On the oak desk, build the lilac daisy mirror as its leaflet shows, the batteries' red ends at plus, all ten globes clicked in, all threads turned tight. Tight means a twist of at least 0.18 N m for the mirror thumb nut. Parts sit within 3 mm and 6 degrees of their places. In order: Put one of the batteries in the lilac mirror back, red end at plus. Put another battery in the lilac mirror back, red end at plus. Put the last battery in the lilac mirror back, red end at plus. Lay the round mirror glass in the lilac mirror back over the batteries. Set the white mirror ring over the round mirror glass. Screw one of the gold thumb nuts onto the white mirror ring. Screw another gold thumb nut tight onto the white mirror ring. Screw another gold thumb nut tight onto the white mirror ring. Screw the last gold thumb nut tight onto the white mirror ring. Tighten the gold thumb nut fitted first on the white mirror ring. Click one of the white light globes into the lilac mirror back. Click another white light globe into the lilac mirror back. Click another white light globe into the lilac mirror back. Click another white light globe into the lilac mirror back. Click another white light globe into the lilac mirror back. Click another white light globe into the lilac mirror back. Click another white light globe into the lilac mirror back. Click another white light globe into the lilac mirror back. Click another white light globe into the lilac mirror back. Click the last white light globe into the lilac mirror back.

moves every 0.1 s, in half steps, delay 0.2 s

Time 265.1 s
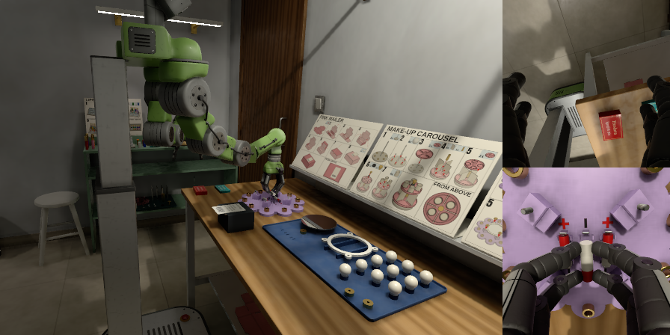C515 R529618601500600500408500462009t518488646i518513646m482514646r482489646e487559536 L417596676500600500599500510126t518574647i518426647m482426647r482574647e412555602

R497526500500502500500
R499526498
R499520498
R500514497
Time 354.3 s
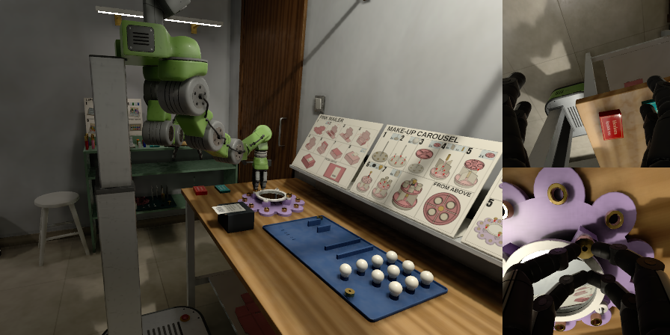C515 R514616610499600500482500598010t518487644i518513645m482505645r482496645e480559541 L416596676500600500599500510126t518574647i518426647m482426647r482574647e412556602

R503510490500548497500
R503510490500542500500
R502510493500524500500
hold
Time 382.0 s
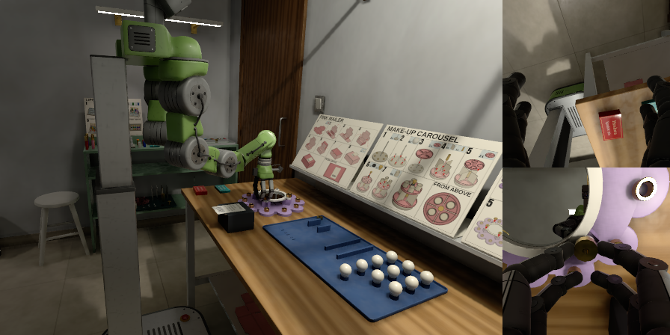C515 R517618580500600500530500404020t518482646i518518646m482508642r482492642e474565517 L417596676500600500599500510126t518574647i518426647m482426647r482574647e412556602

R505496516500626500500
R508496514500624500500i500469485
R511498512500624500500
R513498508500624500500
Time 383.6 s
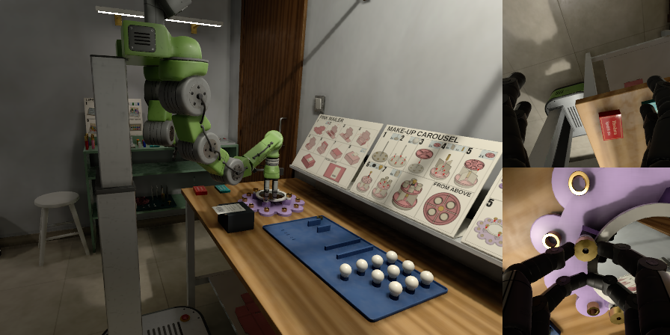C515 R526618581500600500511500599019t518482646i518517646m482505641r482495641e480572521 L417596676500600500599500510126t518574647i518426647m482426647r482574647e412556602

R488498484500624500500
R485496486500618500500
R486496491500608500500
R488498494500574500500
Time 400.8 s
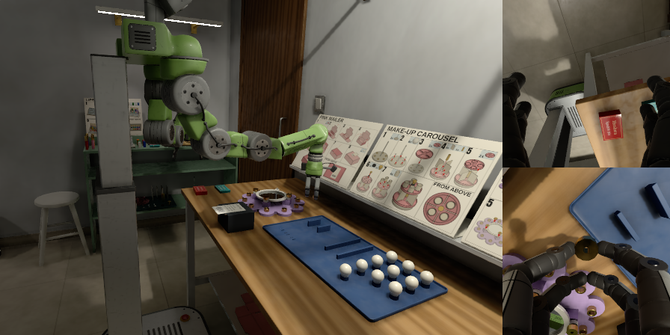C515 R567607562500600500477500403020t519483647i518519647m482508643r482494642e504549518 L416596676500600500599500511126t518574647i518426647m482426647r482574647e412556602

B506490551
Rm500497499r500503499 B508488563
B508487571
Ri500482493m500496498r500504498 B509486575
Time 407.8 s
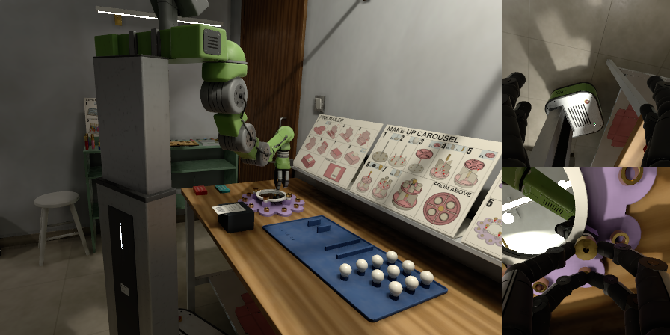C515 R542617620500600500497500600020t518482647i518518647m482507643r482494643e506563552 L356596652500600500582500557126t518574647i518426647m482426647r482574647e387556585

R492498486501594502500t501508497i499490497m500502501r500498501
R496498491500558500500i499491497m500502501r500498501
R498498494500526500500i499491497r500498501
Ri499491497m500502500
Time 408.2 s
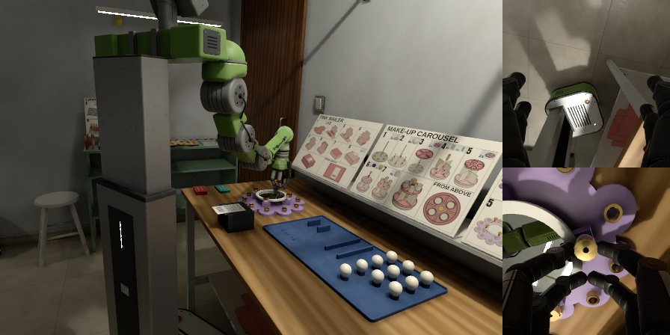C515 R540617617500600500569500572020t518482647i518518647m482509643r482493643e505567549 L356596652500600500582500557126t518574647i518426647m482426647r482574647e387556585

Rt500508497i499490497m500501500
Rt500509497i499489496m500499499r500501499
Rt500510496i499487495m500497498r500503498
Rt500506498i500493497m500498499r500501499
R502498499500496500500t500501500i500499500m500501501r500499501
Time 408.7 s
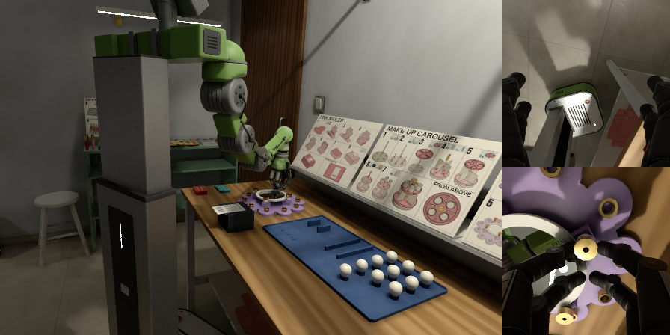C515 R540617616500600500577500564020t519482647i518518647m482509643r482492643e505567549 L356596652500600500582500557126t518574647i518426647m482426647r482574647e387556586

R502498499500488500500t500499500i500501500m500503501r500497501
R503498500500478500500t500498500i500502500m500504501r500497501
R504500502500456500500t500498500i500502500m500504501r500496501
R506502508500420500500t500498500i500503500m500504501r500496501
R507502512501392502500t500496499i500504500m500507501r500491501
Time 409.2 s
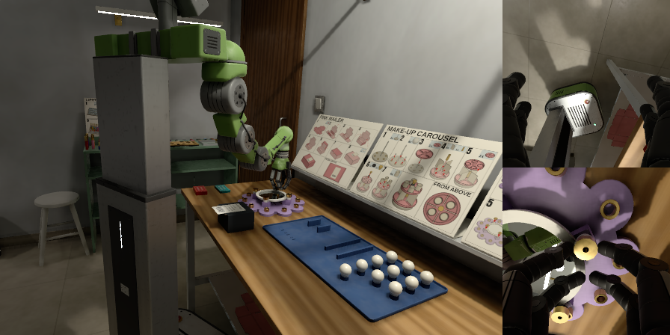C515 R540617617500600500572500570024t519480647i518520647m482511644r482491644e505566549 L356596652500600500582500557126t518574647i518426647m482426647r482574647e387556585

R505500514501382502500t500497500i500502500m500508502r500490502
R502498516502380499500t500499500m500507502r500491502
R496498515502380499500m500505501
R492498513500382500500
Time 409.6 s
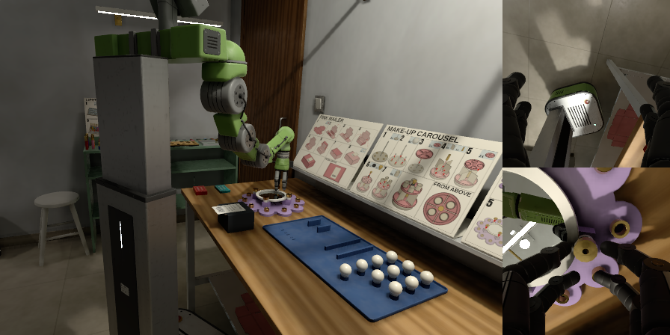C515 R542618620499600500512500599031t519476647i518524647m482518645r482483645e506564552 L356596652500600500582500557126t518574647i518426647m482426647r482574647e387556585

R491498512500382500500t500500499m500502500r500498500
R487498510500380500500
R485498506500380500500
R484498505500380500500
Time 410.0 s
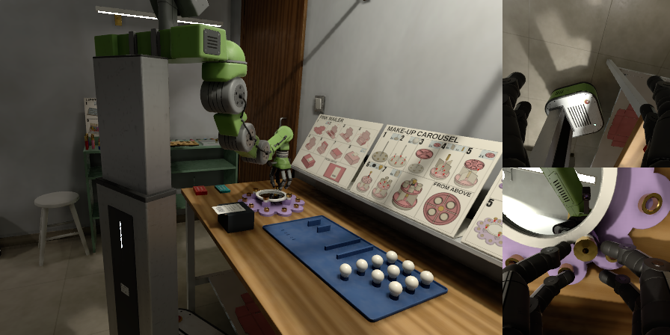C515 R541618623500600500434500575031t519477647i518524647m482523646r482478646e506561554 L356596652500600500582500557126t518574647i518426647m482426647r482574647e388556585

R483500500500380500500
R482500496500380500500
R483498490500382500500
R484498489501382502500
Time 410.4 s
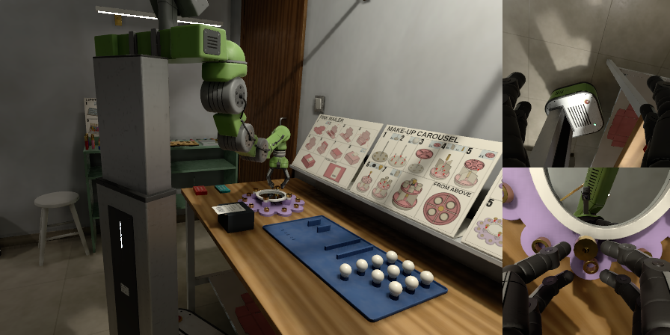C515 R537618625500600499400500499031t519476646i518524647m482523646r482477646e505559555 L356596652500600500582500557126t518574647i518426647m482426647r482574647e388556585

R486498485501380502500
R490500483500380500500
R493500480500380500500
R496498481500380500500
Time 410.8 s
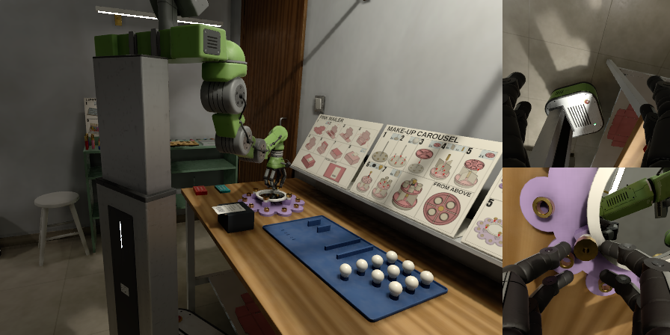C515 R534618623500600500435500424031t519476646i518524647m482523646r482477646e503560552 L356596652500600500582500557126t518574647i518426647m482426647r482574647e388556585

R500498480500380500500
R504498479500382500500
R507498480500382500500
R511500482500380500500
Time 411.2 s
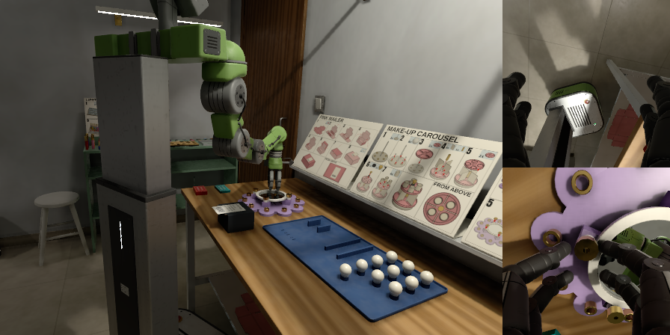C515 R533618620500600500515500401031t519476646i518524647m482523646r482477646e501560549 L356596652500600500582500557126t518574647i518426647m482426647r482574647e387556585

R514500485500380500500
R512498489500402500500t500504500i500494499m500496500r500505500
R508498494500448500500
Rt500504500i500494499m500496500
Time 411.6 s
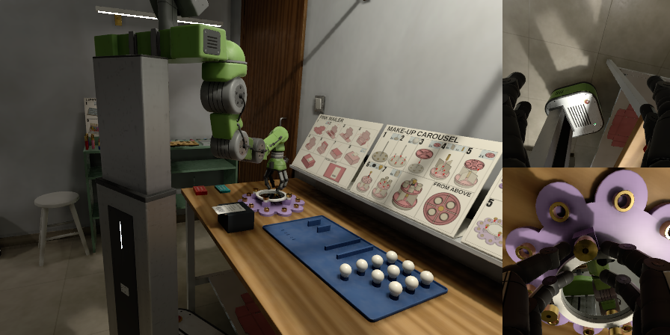C515 R535618616500600500584500445031t519476646i518524647m482523646r482477646e501558547 L356596652500600500582500557126t518574647i518426647m482426647r482574647e387556585

R499498498500502500500t500504500i500496500m500496500r500505500
R496498501500526500500t500499500i500501500m500496500e500486503 Le500502500
R491498504501568502500t500507498i500489496m500491497r500509497
R488498507501602502500t500514494i500477490m500481492r500519491
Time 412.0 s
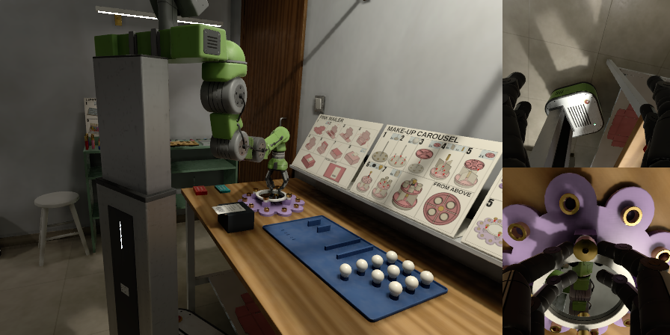C515 R536618616500600500594500465023t519480647i518519647m482519646r482482646e502557546 L356596652500600500582500557126t518574647i518426647m482426647r482574647e387556586

R487500510500616500500t500521490i500469484m500474486r500526485
R490500513500618500500t500520491i500470485m500481489r500520489
R492498513500618500500t500521491i500469485m500483492
R495498514500618500500r500516492
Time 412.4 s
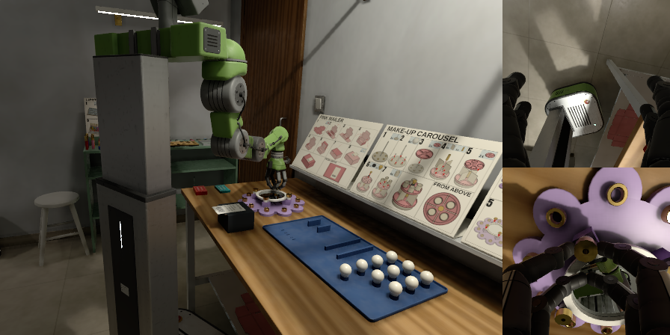C515 R534618618500600500556500417019t519482646i518518646m482506642r482495641e501557548 L356596652500600500582500557126t518574647i518426647m482426647r482574647e387557586

R499498516500618500500
R504498515500618500500
R505498514500618500500
R508498511502618499500
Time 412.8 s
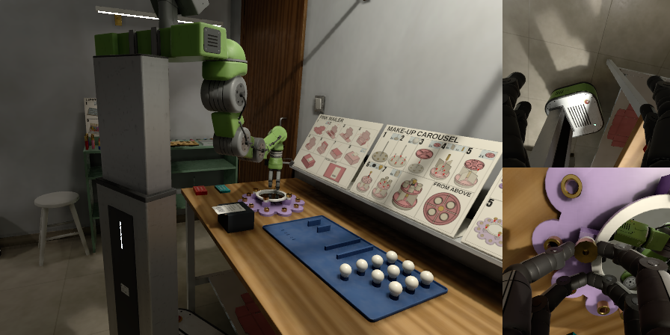C515 R533618621500600500476500403019t519483646i518518646m482505642r482495642e502558551 L356596652500600500582500557126t518574647i518426647m482426647r482574647e388557586

R512498509502618499500
R515498506500618500500
R516498505501618502500
R517498500503618500500
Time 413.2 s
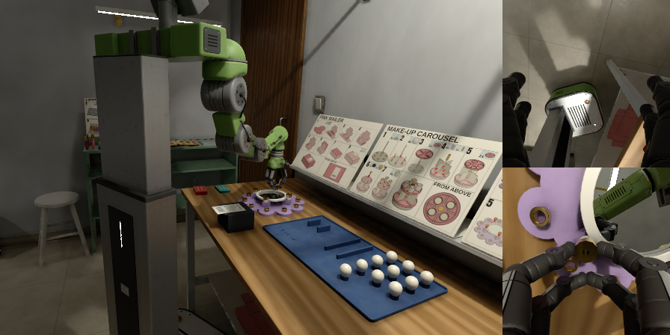C515 R535618624500600500412500453019t519482646i518517646m482505642r482495642e503559553 L356596652500600500582500557126t518574647i518426647m482426647r482574647e387557586

R518496497502616499500
R518498494500616500500
R516498491500618500500
R515496486500618500500
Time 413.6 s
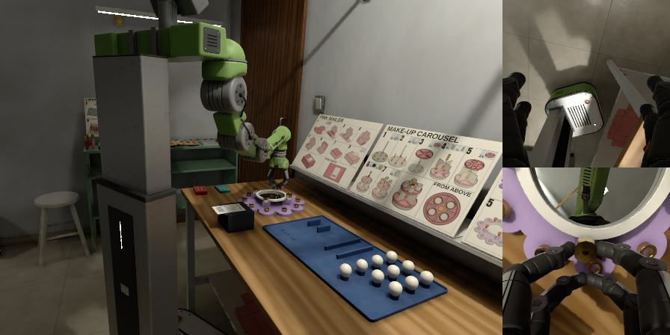C515 R539618624500600500406500534019t519482646i518517646m482505642r482495642e505559554 L356596652500600500582500557126t518574647i518426647m482426647r482574647e387557586

R511496484502618499500
R508498481502618499500
R506498481500618500500
R502498479500618500500
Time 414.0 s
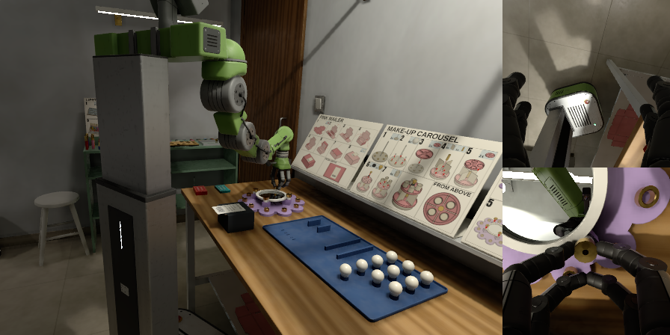C515 R541618622500600500462500592019t519482646i518517646m482505642r482495642e506561553 L356596652500600500582500557126t518574647i518426647m482426647r482574647e387557586

R497498480500618500500
R494498482500616500500
R492498483500610500500
R492498486500590500500
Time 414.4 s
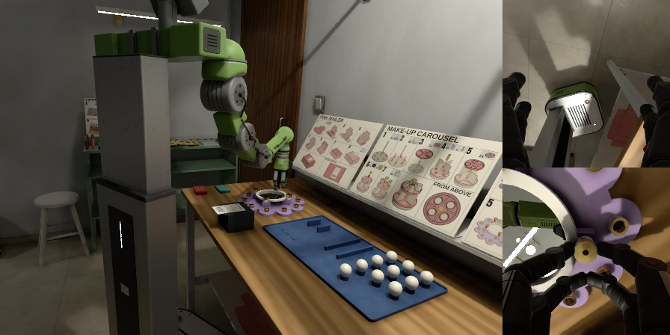C515 R541618618500600500543500590018t519482646i518517646m482505642r482495642e505565550 L356596652500600500582500557126t518574647i518426647m482426647r482574647e387557586

R496498491500554500500
R498498494500524500500i500471486m500485492r500516492
R501498494500508500500
R501498494
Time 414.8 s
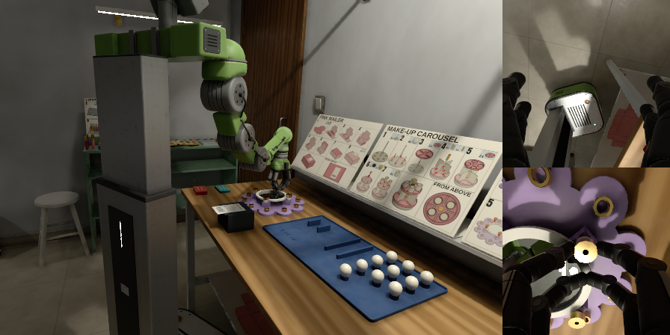C515 R539618617500600500587500548019t519482646i518517646m482505642r482495642e504567549 L356596653500600500582500557126t518574647i518426647m482426647r482574647e387557585

Rt499520492r500515492
hold
R501498494500498500500t500511496i500483494m500492496r500508496
R502498496500494500500t500501500i500498500m500499500r500501500
R504498495500486500500t500499500i500501500m500501500r500499500
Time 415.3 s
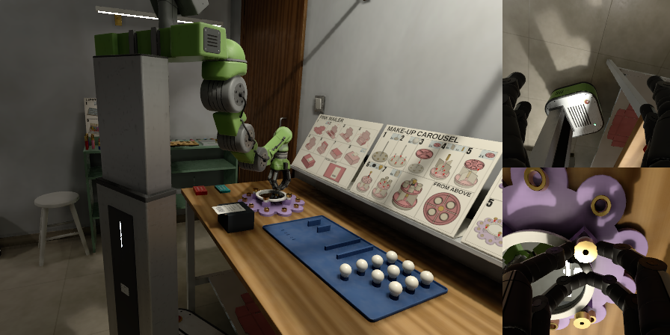C515 R539618616500600500589500545019t518482646i518517646m482505642r482495642e504567548 L356596653500600500582500557126t518574647i518426647m482426647r482574647e388557585

R505498496500476500500t500499500i500501500m500501500r500499500
R506500501500454500500t500499499i500501499m500502499r500498499
R509500506500422500500t500498499i500502499m500502500r500498500
R510500510500396500500t500496499i500503499m500503500r500497500
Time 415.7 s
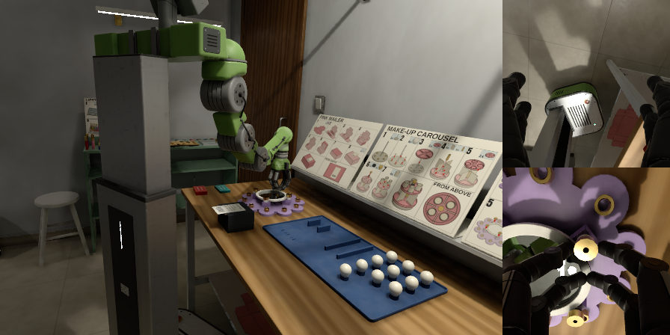C515 R540618616500600500583500556024t519480647i518520647m482508643r482493643e504567549 L356596652500600500582500557126t518574647i518426647m482426647r482574647e388557585

R508498514501386502500t500498500i500503500
R504498515501384502500i500501500m500508502r500492502
R504498515502384499500m500510503r500490503
R498498514502384499500i500500501m500510503r500490503
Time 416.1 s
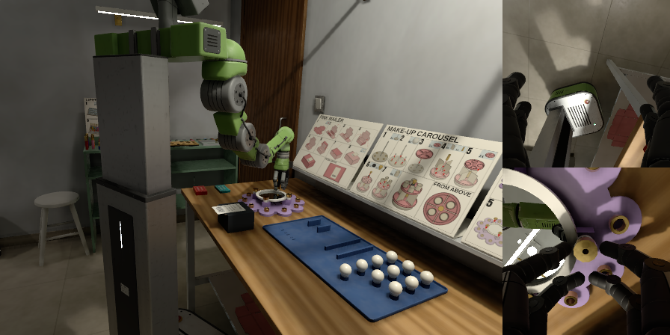C515 R541618619499600500525501597029t519477646i518523646m482510643r482490642e506564551 L356596652500600500582500557126t518574647i518426647m482426647r482574647e388557586

R495498514500384500500m500507502r500493502
R491498512500384500500m500504501r500495501
R488498511500384500500t500499501m500503501r500497501
R486498508500386500500
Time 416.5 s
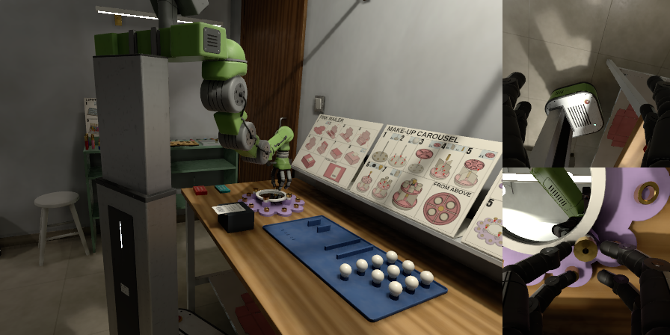C515 R541618622500600499446500584029t519477646i518523647m482521646r482479646e506561553 L356596652500600500582500557126t518574647i518426647m482426647r482574647e387557586

R484498505500386500500
R483500500502384499500
R483498498500384500500
R482498493500384500500
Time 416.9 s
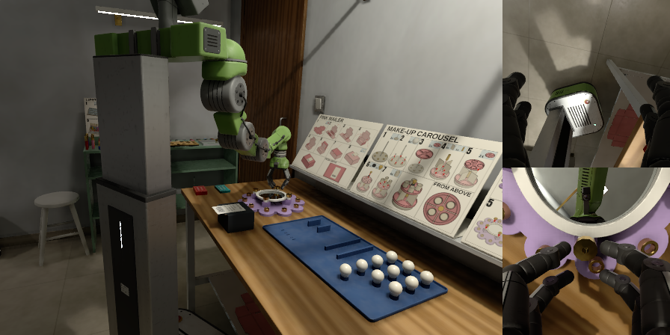C515 R538618625500600499402500518030t519476647i518523647m482523647r482477646e505559555 L356596652500600500582500557126t518574647i518426647m482426647r482574647e387557586

R483498490501384502500i500501500
R485500486500386500500
R489498486500386500500
R492500483500384500500
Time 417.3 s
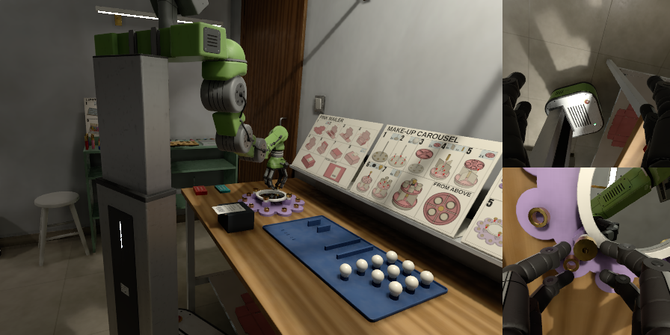C515 R534618624500600500420500440031t519476647i518523647m482523647r482477646e503559553 L356596652500600500582500557126t518574647i518426647m482426647r482574647e387557586

R496500481500384500500
R497498480500384500500
R502498479500384500500
R504500479500384500500
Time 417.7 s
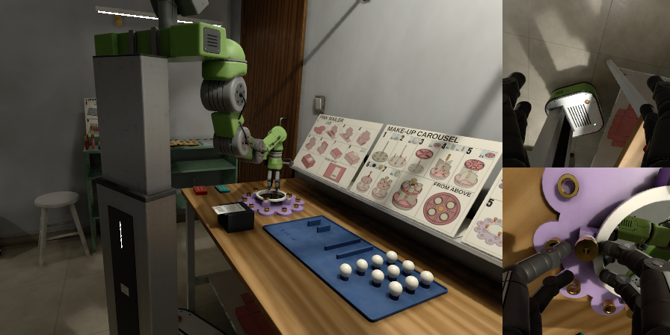C515 R533618621500600500490500401031t519476647i518524647m482523647r482477646e502559550 L356596652500600500582500557126t518574647i518426647m482426647r482574647e387557586

R508500481500384500500
R511498484500386500500
R513498488500386500500
R512500489500406500500t500506500i500494500m500495500r500505500
